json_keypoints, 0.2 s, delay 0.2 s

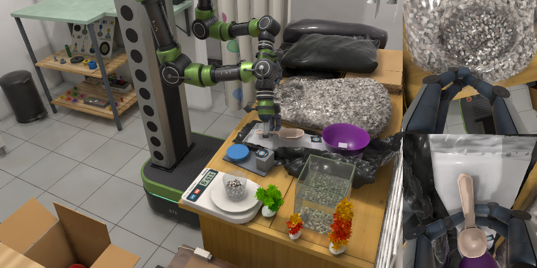R 534 -231 724, 20 7 -98, -8 100 5, 11, tips 0 -15 128, 12 13 130, -12 13 130. L 426 82 756, 36 -11 -93, -30 -95 0, 0, tips 0 -3 140, 12 -8 142, -12 -4 148. Base. Camera 880 -1224 1504, -44 68 -58, 87 48 -10
{"right": {"points": [510.9, -239.0, 841.7, 535.6, -246.4, 723.5, 533.2, -215.5, 725.1], "thumb": [0.0, -15.0, 128.2], "index": [11.5, 13.1, 129.8], "middle": [-11.5, 13.2, 129.8]}, "left": {"points": [382.8, 94.8, 867.5, 422.8, 72.1, 756.2, 428.8, 91.2, 756.2], "thumb": [0.0, -2.9, 140.3], "index": [11.5, -7.9, 142.0], "middle": [-11.5, -4.1, 148.2]}, "base": [0.0, 0.0, 0.000]}

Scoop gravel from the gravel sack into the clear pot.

{"right": {"points": [510.4, -238.9, 823.4, 534.6, -240.7, 705.4, 533.0, -220.8, 706.5], "thumb": [0.0, -2.9, 121.2], "index": [11.5, 2.2, 123.9], "middle": [-11.5, 2.8, 123.6]}, "left": {"points": [384.0, 95.1, 864.3, 423.9, 72.4, 753.0, 429.9, 91.5, 753.0], "thumb": [0.0, -13.9, 134.0], "index": [11.5, -4.0, 140.8], "middle": [-11.5, 17.6, 136.7]}, "base": [-0.2, -0.1, 0.000]}
